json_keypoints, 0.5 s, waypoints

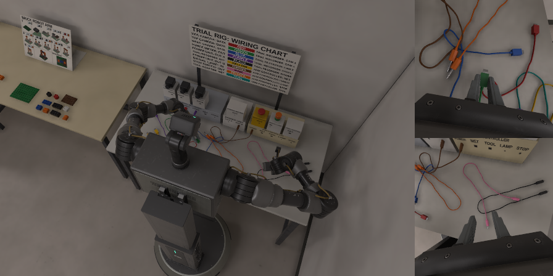R 390 -342 209, 34 16 -93, 42 -91 0, 36. L 479 135 50, -13 -48 -86, -96 27 0, 17. Base. Camera -403 -300 1874, 44 18 -88, 36 -93 -1
{"right": {"points": [349.1, -360.4, 320.3, 378.2, -316.4, 209.0, 401.7, -367.0, 209.1]}, "left": {"points": [495.7, 192.6, 153.6, 461.8, 139.5, 49.8, 497.2, 129.5, 49.9]}, "base": [0.0, 0.0, 0.000]}

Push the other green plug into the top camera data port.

{"right": {"points": [349.0, -360.7, 320.2, 378.2, -316.6, 208.9, 401.7, -367.2, 209.0]}, "left": {"points": [498.6, 240.3, 235.1, 504.5, 179.6, 131.3, 524.3, 184.7, 131.4]}, "base": [0.0, 0.0, -0.001]}
